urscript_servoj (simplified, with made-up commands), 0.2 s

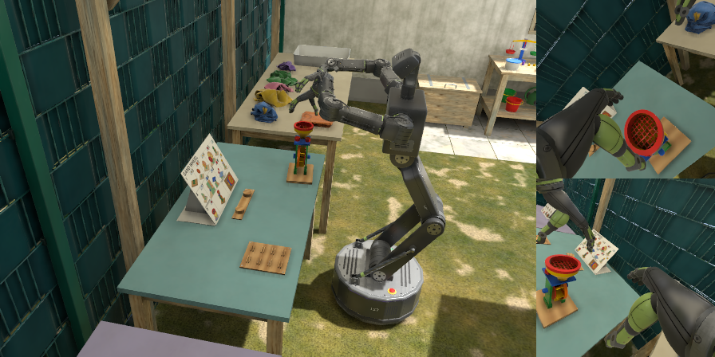R joints 122 72 -121 86 -35 47 140, 535 -335 365, 14 41 -90, 77 53 36, 96, tips 15 -18 120, 21 111 121, 4 112 122, -12 112 118, -28 109 98. L joints 102 5 -85 84 67 -87 71, 516 -87 353, -2 3 -100, -99 15 2, 96, tips 15 19 119, 21 -113 120, 4 -113 121, -12 -114 118, -28 -111 97. Torso joints 466. Base. Camera 208 2113 1282, 19 -83 -52, -97 -23 2
right: servoj([2.1244, 1.2556, -2.1033, 1.4951, -0.6182, 0.8188, 2.4506])
right: rq_move(0)
right: set_thumb([0.015, -0.018, 0.120])
right: set_index([0.021, 0.111, 0.121])
right: set_middle([0.004, 0.112, 0.122])
right: set_ring([-0.012, 0.112, 0.118])
right: set_little([-0.028, 0.109, 0.098])
left: servoj([1.7821, 0.0794, -1.4864, 1.4735, 1.1681, -1.5109, 1.2362])
left: rq_move(0)
left: set_thumb([0.015, 0.019, 0.119])
left: set_index([0.021, -0.113, 0.120])
left: set_middle([0.004, -0.113, 0.121])
left: set_ring([-0.012, -0.114, 0.118])
left: set_little([-0.028, -0.111, 0.097])
set_torso([0.466])
set_base([0.000, 0.000, 0.0000])

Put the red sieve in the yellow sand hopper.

right: servoj([2.1253, 1.2565, -2.1034, 1.4963, -0.6192, 0.8189, 2.4515])
right: set_thumb([0.015, -0.019, 0.120])
right: set_index([0.021, 0.112, 0.121])
right: set_middle([0.004, 0.113, 0.122])
left: servoj([1.7858, 0.0822, -1.4831, 1.4760, 1.1709, -1.5142, 1.2351])
left: set_middle([0.004, -0.114, 0.122])
set_base([0.000, 0.000, 0.0002])
